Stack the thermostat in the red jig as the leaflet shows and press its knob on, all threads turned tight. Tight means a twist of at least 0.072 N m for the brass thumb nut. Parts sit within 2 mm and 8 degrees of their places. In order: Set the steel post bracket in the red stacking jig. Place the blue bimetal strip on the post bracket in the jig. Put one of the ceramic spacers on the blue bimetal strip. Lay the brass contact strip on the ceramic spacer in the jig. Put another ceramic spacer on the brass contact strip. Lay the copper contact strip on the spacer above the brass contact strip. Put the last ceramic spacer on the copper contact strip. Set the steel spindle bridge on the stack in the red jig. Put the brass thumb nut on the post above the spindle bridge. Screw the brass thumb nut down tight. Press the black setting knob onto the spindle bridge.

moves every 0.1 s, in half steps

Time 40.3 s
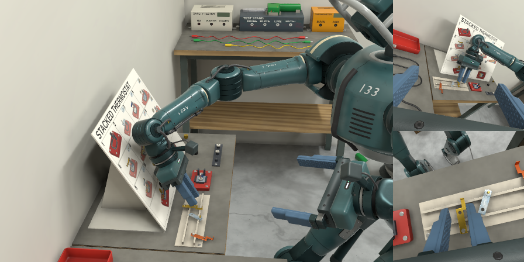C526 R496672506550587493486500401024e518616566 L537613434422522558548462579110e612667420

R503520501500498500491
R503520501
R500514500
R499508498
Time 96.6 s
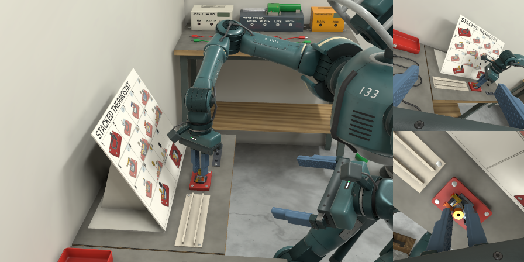C526 R500671537500600500416500555019e522596606 L537613434422522558548462579110e611667419

R500500500500392500500e499506503
R500500500500390500500
R500500500500390500500
R500500500500392500500
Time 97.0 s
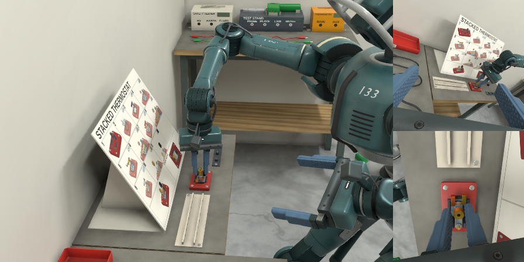C526 R500671537500600500403500477019e521598607 L537613434422522558548462579110e611667419

R500500500500392500500e501504504
R500500500500392500500
R500500500500392500500
R500500500500390500500
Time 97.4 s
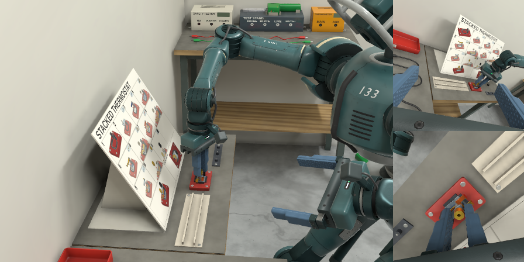C526 R500671537500600500448500414019e521599607 L537613434422522558548462579110e611667419

R500500500500390500500e500502500
R500500500500398500500
R500500500500436500500
R500502500500476500500
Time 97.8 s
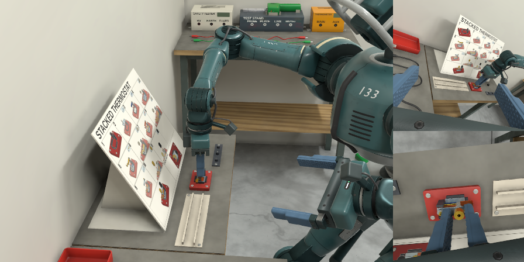C526 R500671537500600500505500400019e521600608 L537613434422522558548462579110e611668419

hold
hold
R500500500500500500490
hold
hold
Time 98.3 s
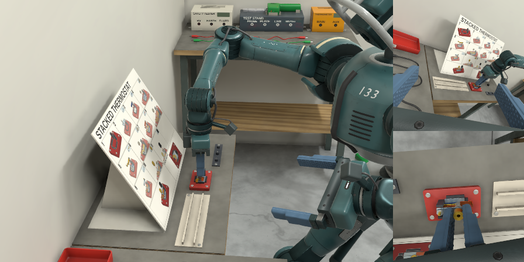C526 R500671537500600500506500400013e521600608 L537613434422522558548462579110e611668419

hold
R500500500500508500500
R500500500500546500496
R500500500500586500504
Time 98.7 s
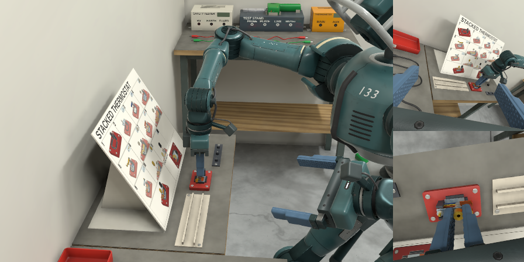C526 R499671537500600500492500400013e521600608 L537613434422522558548462579110e611668419

R500500500500606500500e501490497
R500500500500608500500
R500500500500610500500
R500500500500610500500e501492497
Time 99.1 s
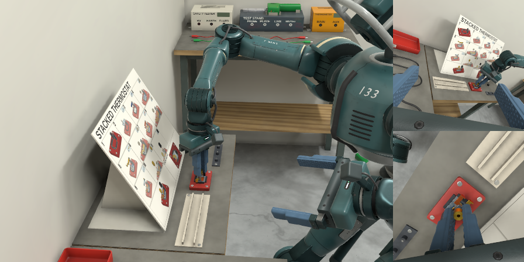C526 R499671537500600500423500436013e521599607 L537613434422522558548462579110e611667419

R500500500500610500500
R500500500500610500500
R500500500499610498500e502490499
R500500500499608498500
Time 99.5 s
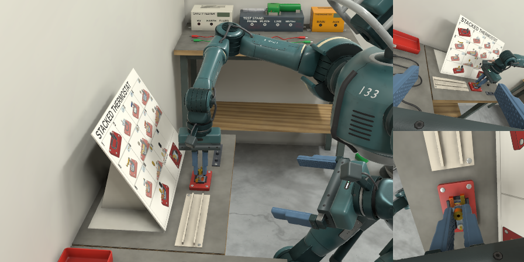C526 R499671537500600500401500512013e521597607 L537613434422522558548462579110e611667419

R500500500500610500500
R500500500500610500500
R500500500500610500500e502486496
R502500499500608500500
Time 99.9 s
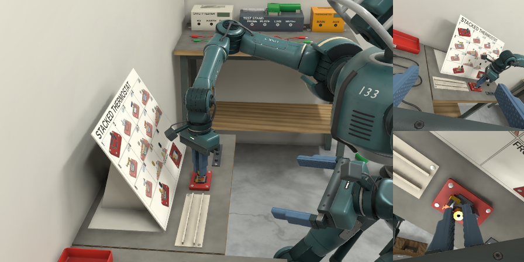C526 R499671537500600500440501580013e522595606 L537613434422522558548462579110e611668419

R502500499500608500500
R500500500500610500500
R500500500500610500500e502486496
R500500500500610500500
